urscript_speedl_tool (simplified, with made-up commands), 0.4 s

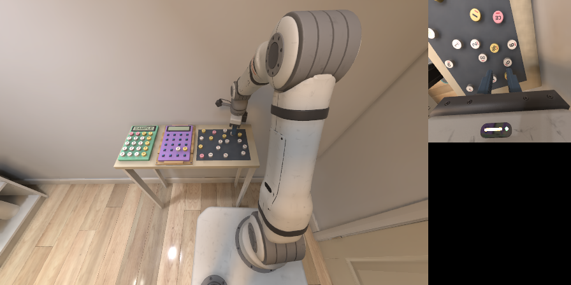R 101 566 521, -1 100 0, 23 0 97, 28. Camera 628, 0 79 62, 100 0 0

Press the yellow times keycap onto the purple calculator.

speedl(in_tool([-0.065, 0.042, 0.044, -0.01, -0.01, -0.02]), a=5)
rq_move(191)
